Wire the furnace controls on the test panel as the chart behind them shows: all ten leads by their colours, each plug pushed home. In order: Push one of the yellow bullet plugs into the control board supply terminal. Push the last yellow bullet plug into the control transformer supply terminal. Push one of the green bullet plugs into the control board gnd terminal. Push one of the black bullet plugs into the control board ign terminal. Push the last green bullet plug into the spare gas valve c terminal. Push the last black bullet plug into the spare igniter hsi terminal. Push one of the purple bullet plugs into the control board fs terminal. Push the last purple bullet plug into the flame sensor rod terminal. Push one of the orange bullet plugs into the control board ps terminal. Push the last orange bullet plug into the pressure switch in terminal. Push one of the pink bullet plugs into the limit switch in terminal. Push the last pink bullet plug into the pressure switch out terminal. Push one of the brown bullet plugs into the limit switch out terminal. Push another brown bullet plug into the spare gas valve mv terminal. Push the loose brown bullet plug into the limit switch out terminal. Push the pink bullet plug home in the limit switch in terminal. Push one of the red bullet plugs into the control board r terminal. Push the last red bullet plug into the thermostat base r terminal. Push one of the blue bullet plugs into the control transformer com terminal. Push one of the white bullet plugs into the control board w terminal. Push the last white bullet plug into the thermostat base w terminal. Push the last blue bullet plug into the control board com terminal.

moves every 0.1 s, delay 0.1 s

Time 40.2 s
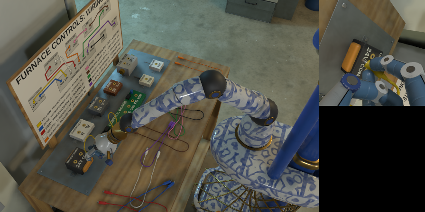C550 R435772408435575484428447544016t500528602i510500643m490500643e545685428

R529503492471520478500e504494512
R528507492473520476500
R526511492475520475500
R524516493477521473500
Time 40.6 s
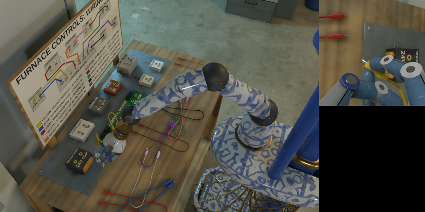C550 R448774404454583468436494577016t500528602i510500643m490500643e547682434

R521520494479522472500
R518524495481522471500
R514528497483522471500
R510529498486521472500
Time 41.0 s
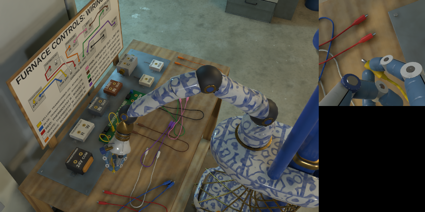C550 R457784401476586454471539588016t500528602i510500643m490500643e543687435

R507529498490519475500
R506531499493514482500
R504532500496508489500
R502526500498503495500
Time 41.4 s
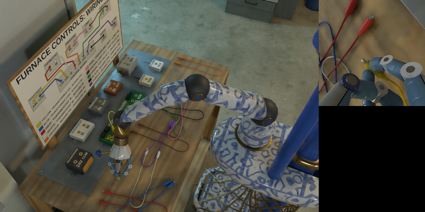C550 R461797400492584446508554584016t500528602i510500643m490500643e534698436

R501518500
R501509500
hold
hold
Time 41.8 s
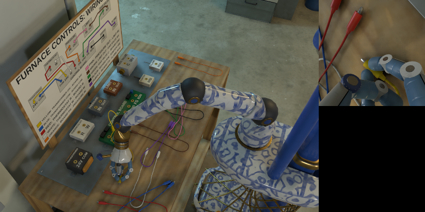C550 R461803400493584446511555583017t500528602i510498642m490498642e531703436

hold
Rt500500499i510506500m490506500
Ri509505499m491505499
Rt500500501m491505499
Rt500500501i510507501m490507501
Ri508508504m492508504
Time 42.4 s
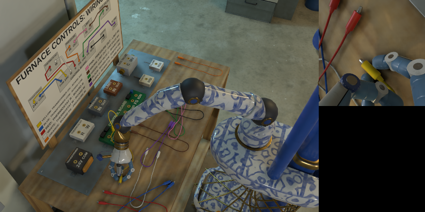C550 R461803400493584446511555583025t500528601i516501641m483501641e531703436

Ri507510506m494509506
Ri501507505m501506505
Rt500500499i496505504m505504504
Rt500500498i494504503m507503503
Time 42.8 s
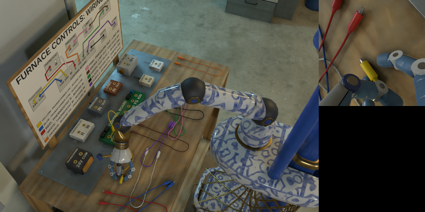C550 R461802400493584446510555583031t500528602i520505643m480505643e531703436

Ri493504503m507503503
Ri493505502
hold
hold
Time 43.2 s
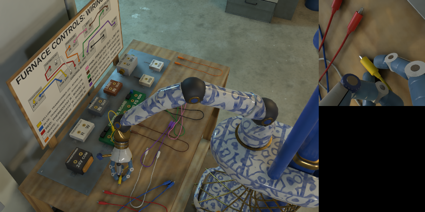C550 R461802400493584446510555583022t500528600i514503645m486503645e532703437

R500496500
R500487500
R499474502499501500500t500500502i508499498m492501498
R498462505497500500500i515495498m486497498
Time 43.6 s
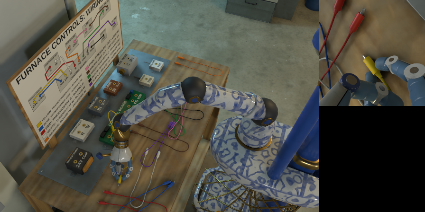C550 R461800400493584446511555583023t500528600i512508646m486507647e532701437

R497453510493500501500t500500501i515494497m486496497
R495448515490500501500t500500499i502501501m498501500
R492451525489500501500i493504502m507504501
R488461535488500501500i490505502m510504502
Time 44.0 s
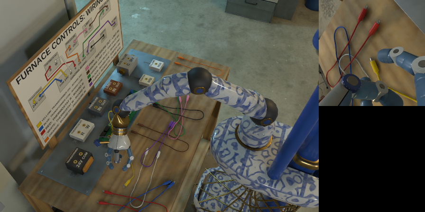C550 R460781404492579439510562578037t500528602i525502644m474503644e537693442

R486485540488499501500i493503501m507503501
R487508539490499501500t500500501m504501501
R490522530492500501500
R494525519495500501500
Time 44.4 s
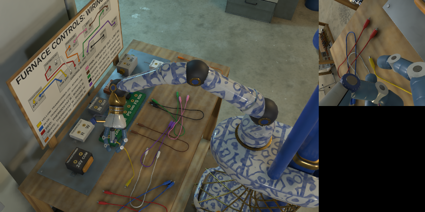C550 R454773419491568427509573568027t500528601i516508646m484508646e534698454

R496522511t500500501
R498516506499500500500
R500508503
R500503501e499501497
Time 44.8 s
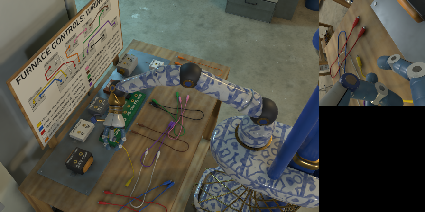C550 R452782425491564424508576564027t500528602i515508646m485508647e531707459

hold
hold
R506501494500501500500
R511502486500503500500
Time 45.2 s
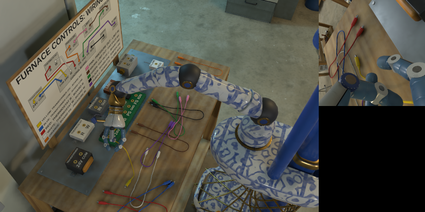C550 R452783425491564424508577564026t500528603i515508646m485508647e530707458

R518504477501507500500
R524506470501512500500
R530508463501516500500
R534512460500518500500
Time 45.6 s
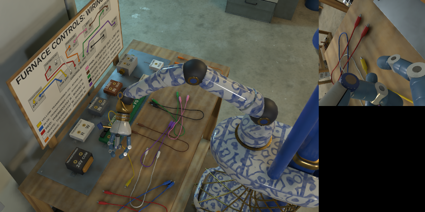C550 R459785416482564426515576563026t500528603i515508646m485508647e535696455

R531519464500518500500
R525524473500516500500e507491493
R515528485501511500500e497504496
R506528495501507500500
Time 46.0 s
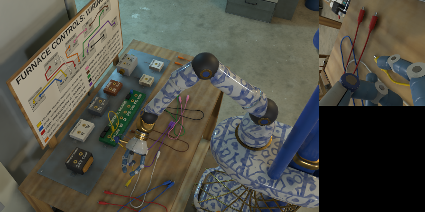C550 R471792401464564432530577556026t500528603i515508646m485508647e542687451

R501522500500504500500
R500515501
R500507500
R500503500i500503501m500503501
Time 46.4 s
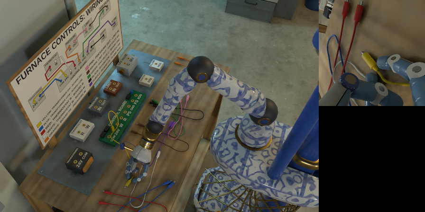C550 R473801400459564435534577555025t500528603i515507646m485507646e538691451

Ri499506503m500507502
Ri499509503m500510502
Ri488501500m511501499
R500503499i479494488m521494488
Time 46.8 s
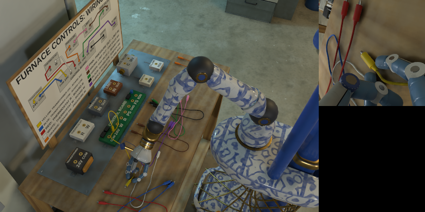C550 R473802400459564435534577555025t500528603i515506647m485506646e538691451

hold
Ri488498492m513497492
Ri490501495m511500494
Rm511500495
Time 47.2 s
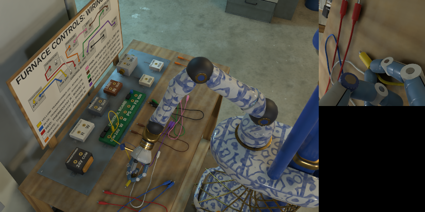C550 R473802400459564435534576555014t500528603i507502643m492502643e538692451

hold
hold
hold
hold
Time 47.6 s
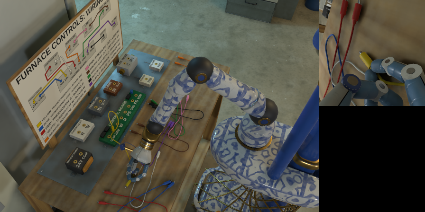C550 R473802400459564435534577555014t500528603i508503644m492503643e538692451

R499493500
R498484500
R495475501503503500500
R490469502506505501500
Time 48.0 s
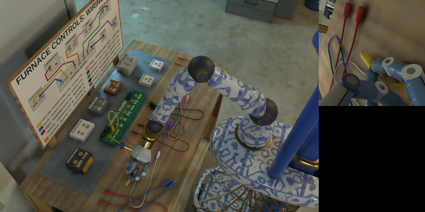C550 R472799400459564435534577555014t500528603i508503644m492503643e540690451

R485470503507505501500
R482475503506505501500
R488485502504504501500
hold
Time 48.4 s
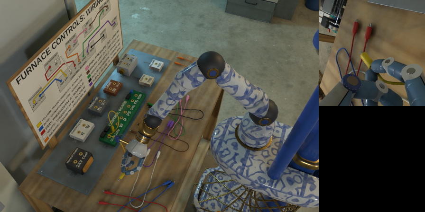C550 R466788401454569444537572559014t500528603i508503644m492504643e546682447

hold
hold
R500500500t500500499i485492488m515492488
Ri484492488m517491487
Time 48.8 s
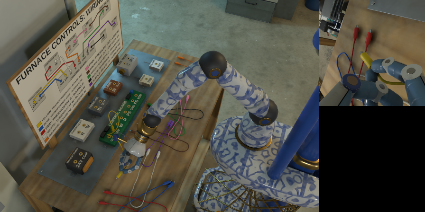C550 R465786402453570446538571559015t500528603i508503644m492504643e547681447

hold
Rt500500501i485498492m516497491
Ri485500492m515499492
hold
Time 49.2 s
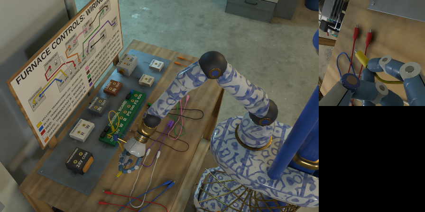C550 R465786402453570446538571559014t500528602i508498642m493498641e547681447

Rt500500499
hold
hold
R496490501506497499500
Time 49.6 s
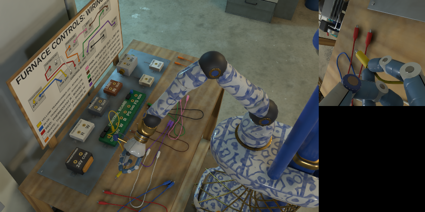C550 R465786402453570446538571559014t500529602i508498642m493498641e547681447

R492481501512494499500
R490478500519490499500
R489480501524486499500
R486480502528480501500
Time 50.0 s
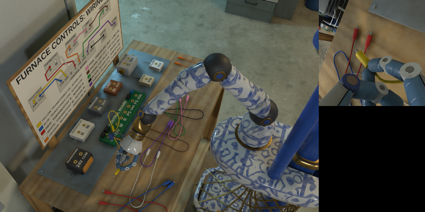C550 R463780402458578454532561573013t500529602i508498642m493498641e550678439

R484479503528474503500
R481480504526470505500
R479481505523467508500
R476484505521465510500
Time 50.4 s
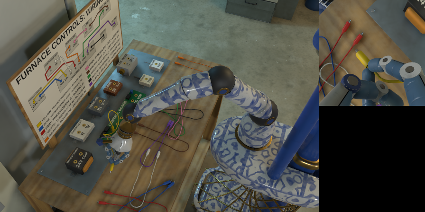C550 R456772404467591474499528596013t500528602i508499642m493498641e550681427

R474487506520465510500
R473491506519465510500
R472494506519465510500
R472497507519465510500
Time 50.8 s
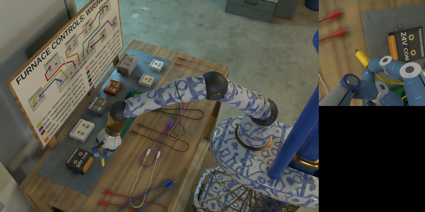C550 R445766406465592484448495585013t500529602i508499642m493499641e545686426

R472499507519466511500
R473501506519468513500
R474503506518471515500
R477505505517476519500
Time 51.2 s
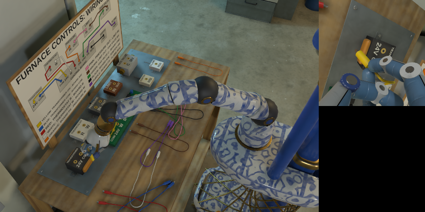C550 R433766410456589490418465544013t500528602i508499642m493498641e539693428

R481506505516481522500
R485507503513486523500
R486508503510491522500
R485512503507495519500
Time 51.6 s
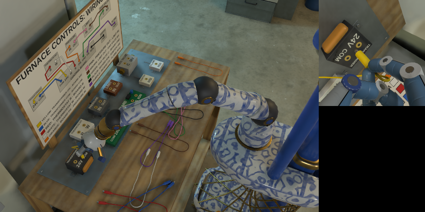C550 R424768412434575494425435508013t500528602i508499642m493498641e540692427

R485515503505498514500
R488516502503499508500
R492513501
R496508501
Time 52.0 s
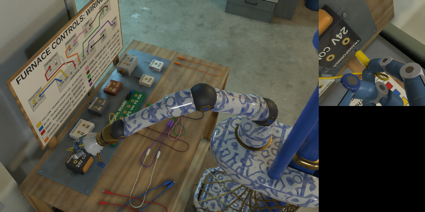C550 R417773413421561496439421498013t500529602i508499642m493498641e538697423

R499503500
hold
hold
R499503501501500498500
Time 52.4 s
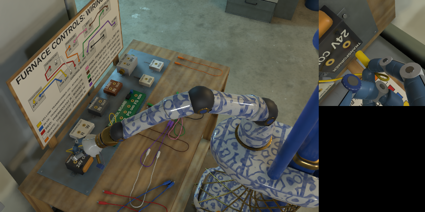C550 R416776413420560496440420498013t500528602i508499642m493498641e537699422

R498507501502500497500
R497509502503500496500
R498508501502500496500
R498508502
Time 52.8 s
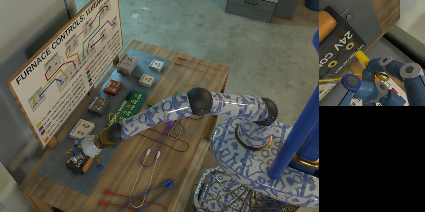C550 R415778413423563497437423496013t500529602i508499642m493498641e535701422

R498506501
R498505501501500500500
R499505501
R502508501
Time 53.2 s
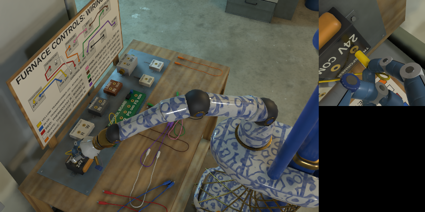C550 R414781414424565498435424495013t500528602i507499642m493499641e534704422

R504510501
R503512501
R502513501t500500499
R503513500i485494491
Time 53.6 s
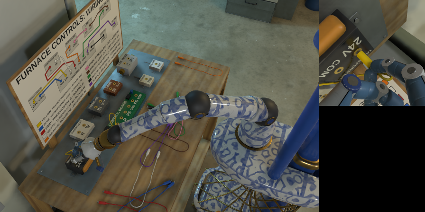C550 R415783414423564498436424495013t500528602i508503643m493503642e534704422

R504513500t500500501i486492490m514492489
R502509500
R499508501m515491489
R497504501
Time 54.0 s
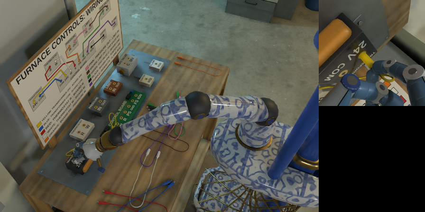C550 R416784414423564498436423495015t500529602i507505643m493505643e534704421

R497501501
R497498501
R497496500
R498496500
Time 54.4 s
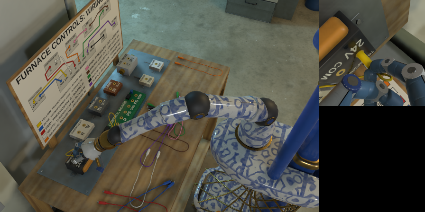C550 R415783414424565498435424495013t500528602i508501642m493500641e534704422

hold
hold
hold
Ri512507503m488507503
Ri511507502m489507502
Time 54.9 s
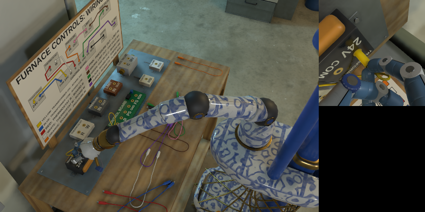C550 R414783414424565498435424495013t500529602i508498641m493497641e534705422

Ri510506501m490506501
Ri508506503m492506503
Ri500504503m499504503
Rt500500499i497503504m502503504
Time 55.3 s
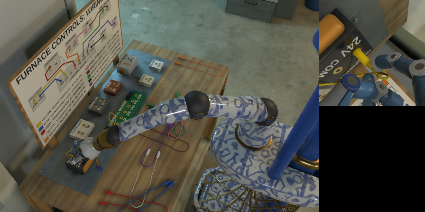C550 R414783414424565498435424495027t500528602i518504642m483504642e534704422

Ri495501502m504502502
Ri496500501
Rm502500501
hold
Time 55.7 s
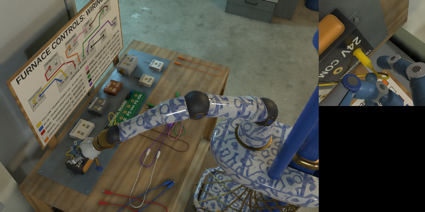C550 R414783414424565498435424495025t500529601i515508646m485508646e534704422

Rt500500501
Rm501500500
R502499500
R508494501
R516488502499501500500
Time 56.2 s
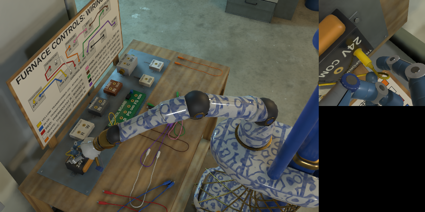C550 R415782414424565498435424495024t500529602i514508646m486508647e534704422

R526482505498502499500
R533478509495506499500
R535478514486516500500
R533482517477526500500
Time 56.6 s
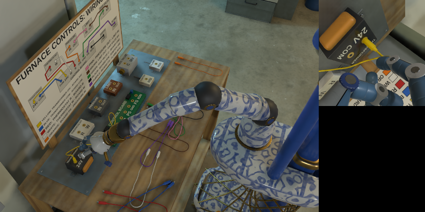C550 R427774416424565499435424504024t500529602i514508646m486508647e541692422

R529488518471531500500
R526493519470533500500
R524496520470533501500
R524497519471533502500
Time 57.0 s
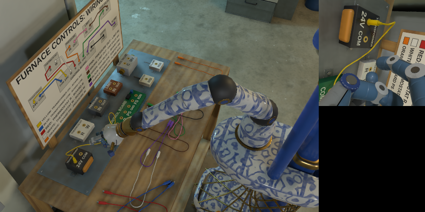C550 R439770424425566506450438561024t500529602i514508646m486508647e551682419

R524498520471533503500
R524498519471533504500
R524500519471533505500
R524500520472533506500
